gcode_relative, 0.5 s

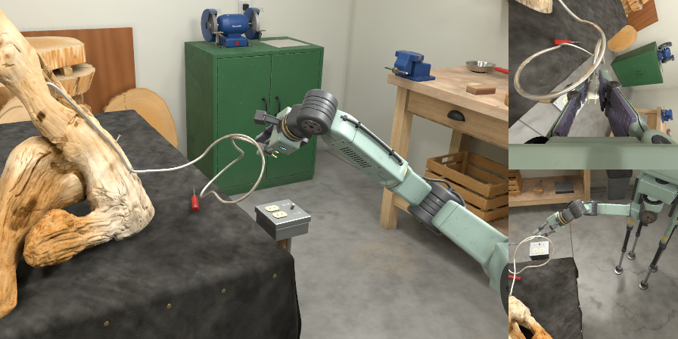R 790 -345 1016, 58 -58 -57, -3 -71 70, 18. Camera 481 791 1447, 26 -88 -39, -96 -29 3

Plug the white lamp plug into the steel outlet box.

G91 G1 X-19.4 Y-31.0 Z-16.3 A16.2 B-29.7 C-19.5 S0.2
